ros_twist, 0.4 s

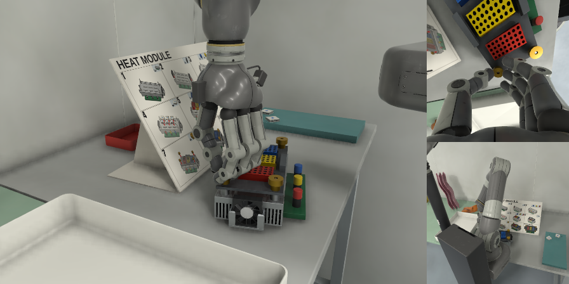R 338 298 106, 0 0 -100, -100 -1 0, 17, tips 0 -20 176, 30 17 178, 0 20 178, -30 17 178. Base. Camera -67 699 361, 69 -64 -35, -68 -73 0

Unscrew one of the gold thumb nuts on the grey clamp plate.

twist: {linear: {x: 0.002, y: 0.000, z: 0.017}, angular: {x: 0.01, y: -0.01, z: 0.59}}
gripper: {position: 0.000}
thumb: {thumb_x: 0.000, thumb_y: 0.000, thumb_z: 0.000}
index: {index_x: 0.000, index_y: 0.000, index_z: 0.000}
middle: {middle_x: 0.000, middle_y: -0.006, middle_z: 0.000}
ring: {ring_x: 0.000, ring_y: 0.000, ring_z: 0.000}
cmd_vel: {linear: {x: 0.000, y: 0.000}, angular: {z: 0.000}}
